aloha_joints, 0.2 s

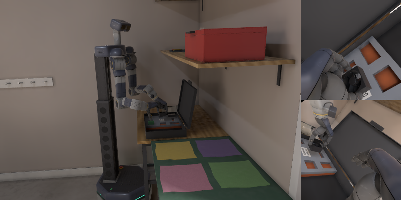R joints 57 9 1 89 70 -115 -92, 354 -302 202, 29 44 -85, 47 70 53, 96, tips 15 -12 123, 21 106 124, 4 106 125, -13 107 122, -28 104 102. L joints -25 7 -29 92 -30 -81 63, 391 -25 118, 0 0 -100, -99 -16 0, 29, tips 15 -16 124, 15 -76 125, 6 -45 63, -10 -43 56, -22 -42 51. Torso joints 740. Base. Camera 544 -1938 721, -13 96 -25, 99 12 -4
[-0.435, 0.127, -0.499, 1.609, -0.515, -1.419, 1.103, 0.30, 0.015, -0.016, 0.124, 0.015, -0.076, 0.125, 0.006, -0.045, 0.063, -0.010, -0.043, 0.056, -0.022, -0.042, 0.051, 0.995, 0.151, 0.014, 1.546, 1.223, -2.008, -1.602, 1.00, 0.015, -0.012, 0.123, 0.021, 0.106, 0.124, 0.004, 0.106, 0.125, -0.013, 0.107, 0.122, -0.028, 0.104, 0.102, 0.740, 0.000, 0.000, 0.000]

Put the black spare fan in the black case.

[-0.510, 0.231, -0.530, 1.483, -0.490, -1.448, 1.216, 0.15, 0.016, -0.031, 0.122, 0.016, -0.061, 0.122, 0.006, -0.045, 0.063, -0.010, -0.043, 0.056, -0.022, -0.042, 0.051, 0.995, 0.151, 0.014, 1.546, 1.224, -2.008, -1.602, 1.00, 0.015, -0.012, 0.123, 0.021, 0.106, 0.124, 0.004, 0.106, 0.125, -0.013, 0.107, 0.122, -0.028, 0.104, 0.102, 0.740, 0.000, 0.000, 0.000]
